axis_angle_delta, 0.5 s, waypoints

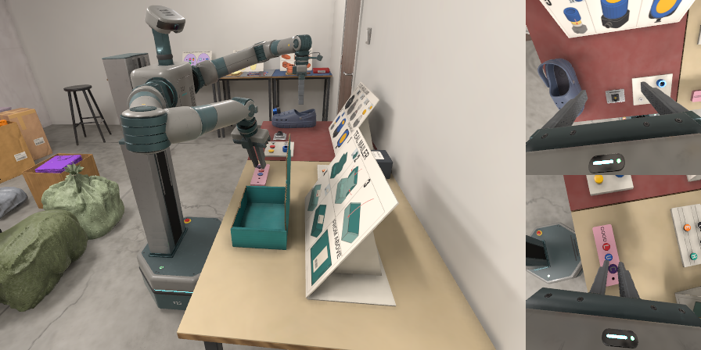R 466 -250 894, 14 35 -92, 93 -37 1, 22. L 627 241 1030, 0 0 -100, 0 -100 0, 128. Base. Camera 599 -1240 1367, -11 88 -46, 99 10 -4

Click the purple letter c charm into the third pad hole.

right position: -0.4 0.0 -0.3; rotation: -0.35 0.39 0.86 0.8; gripper: 1.8
left position: 0.0 0.0 0.0
base: 0.0 0.0 0.0
